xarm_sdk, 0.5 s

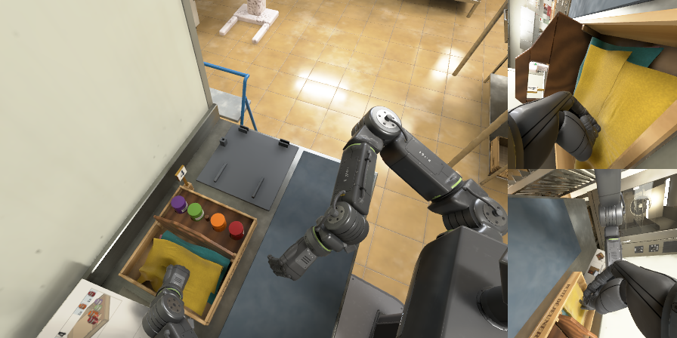R 428 99 193, 58 6 -81, -4 100 4, 0, tips 12 37 103, 18 44 105, 3 41 105, -10 42 103, -23 43 92. L 683 263 21, 46 17 -87, -15 98 11, 0, tips 18 -37 67, 15 -38 104, 5 -37 63, -8 -33 56, -19 -33 50. Base. Camera 391 239 857, 29 -44 -85, -86 -51 -3
right.set_servo_cartesian([428.3, 98.7, 192.6, 177.1, 35.8, -179.5])
right.set_gripper_position(0)
right.move_thumb(12.2, 36.6, 103.4)
right.move_index(17.9, 44.2, 105.4)
right.move_middle(3.1, 41.2, 105.3)
right.move_ring(-10.4, 41.9, 102.5)
right.move_little(-23.3, 43.3, 92.2)
left.set_servo_cartesian([683.1, 262.5, 20.9, 173.0, 28.4, -174.6])
left.set_gripper_position(0)
left.move_thumb(17.9, -37.2, 67.4)
left.move_index(14.8, -38.5, 103.7)
left.move_middle(4.8, -36.7, 62.6)
left.move_ring(-8.3, -33.4, 56.1)
left.move_little(-18.5, -32.7, 50.4)
base.move(0.0, 0.0, 0.0)

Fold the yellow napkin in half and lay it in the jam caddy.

right.set_servo_cartesian([428.5, 98.9, 192.6, 177.0, 35.8, -179.5])
right.set_gripper_position(1)
right.move_thumb(13.1, 39.8, 102.6)
right.move_index(17.6, 42.1, 104.5)
right.move_middle(3.4, 39.9, 104.3)
right.move_little(-23.3, 42.9, 92.2)
left.set_servo_cartesian([683.8, 252.9, 19.3, 173.8, 28.3, -174.2])
left.move_thumb(17.8, -37.3, 67.5)
left.move_index(14.0, -41.1, 104.1)
left.move_middle(5.3, -36.8, 63.3)
left.move_ring(-8.5, -33.1, 55.9)
left.move_little(-19.1, -32.6, 50.9)
base.move(0.1, -0.1, 0.0)
